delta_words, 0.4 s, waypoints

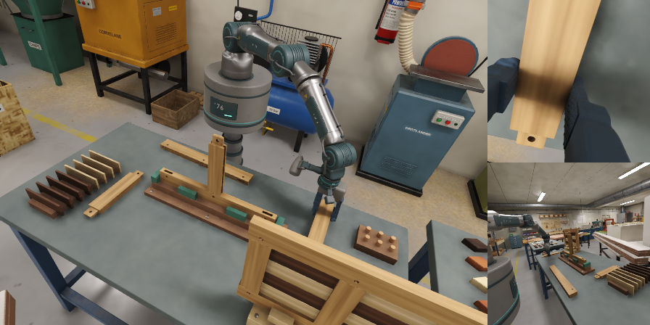R 339 732 670, 0 100 0, -90 0 43, 49. Base. Camera 1535, 7 63 78, 99 -10 0

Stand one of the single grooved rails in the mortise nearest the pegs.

R right 54 up 100 away 111 tipaway 0 close 9 B500500500
